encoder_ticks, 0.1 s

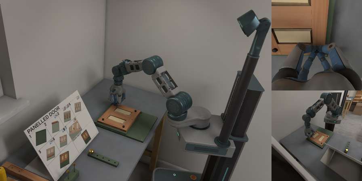R joints -28 64 46 79 0 55 27, 587 -198 849, 0 0 -100, 45 -89 0, 8, tips 0 -13 156, 13 0 157, 0 13 157, -13 0 157. Torso joints 577. Base. Camera 418 1279 1850, 3 -86 -51, -99 -9 10
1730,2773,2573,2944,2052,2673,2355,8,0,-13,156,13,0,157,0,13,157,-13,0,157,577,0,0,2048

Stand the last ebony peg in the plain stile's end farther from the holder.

1731,2772,2578,2944,2052,2671,2355,14,0,-17,156,17,0,157,0,16,157,-17,0,157,577,0,0,2048
